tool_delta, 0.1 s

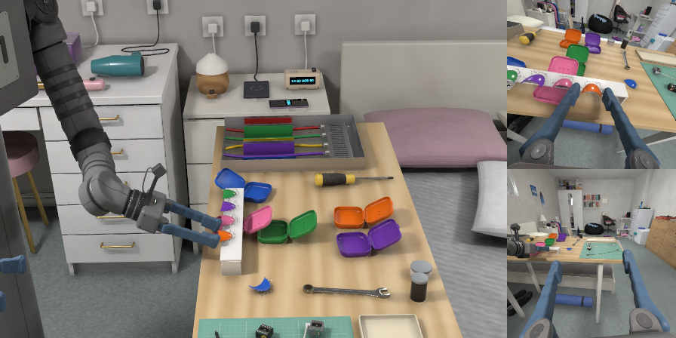R -437 748 1009, 100 7 5, 6 -17 -98, 124. L -111 863 1328, 91 40 -1, -1 0 -100, 48. Camera 1695, -1 47 88, 100 3 0

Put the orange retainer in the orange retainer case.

R500500500 L501500504500500500500
